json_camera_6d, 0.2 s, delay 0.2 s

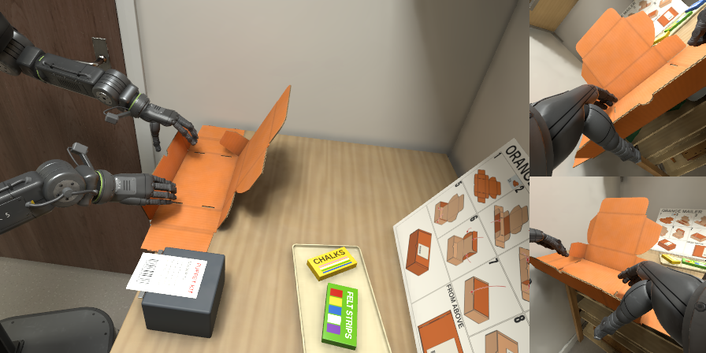R -252 29 825, 6 24 97, 99 -12 -3, 81, tips 13 -10 103, 18 89 104, 3 89 105, -11 90 102, -23 85 87. L -231 -82 972, 25 80 54, -97 17 19, 81, tips 13 10 103, 18 -89 104, 4 -90 105, -10 -90 102, -23 -86 87. Base. Camera 1442, 7 -79 -60
{"right": {"position": [-0.252, 0.029, 0.825], "rotation": [-0.108, -0.964, 0.242, 0.992, -0.119, -0.033], "gripper": 0.081, "thumb": [0.013, -0.010, 0.103], "index": [0.018, 0.089, 0.104], "middle": [0.003, 0.089, 0.105], "ring": [-0.011, 0.090, 0.102], "little": [-0.023, 0.085, 0.087]}, "left": {"position": [-0.231, -0.082, 0.972], "rotation": [-0.059, 0.574, -0.817, -0.966, 0.175, 0.192], "gripper": 0.081, "thumb": [0.013, 0.010, 0.103], "index": [0.018, -0.089, 0.104], "middle": [0.004, -0.090, 0.105], "ring": [-0.010, -0.090, 0.102], "little": [-0.023, -0.086, 0.087]}, "base": [0.000, 0.000, 0.000]}

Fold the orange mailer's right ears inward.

{"right": {"position": [-0.253, 0.006, 0.789], "rotation": [-0.103, -0.958, 0.268, 0.993, -0.113, -0.022], "gripper": 0.081, "thumb": [0.013, -0.010, 0.103], "index": [0.018, 0.089, 0.104], "middle": [0.003, 0.089, 0.105], "ring": [-0.010, 0.090, 0.102], "little": [-0.023, 0.088, 0.085]}, "left": {"position": [-0.213, -0.113, 0.947], "rotation": [-0.121, 0.589, -0.799, -0.984, 0.037, 0.176], "gripper": 0.081, "thumb": [0.013, 0.010, 0.103], "index": [0.018, -0.089, 0.104], "middle": [0.004, -0.089, 0.105], "ring": [-0.010, -0.090, 0.102], "little": [-0.023, -0.087, 0.086]}, "base": [0.000, 0.000, 0.000]}
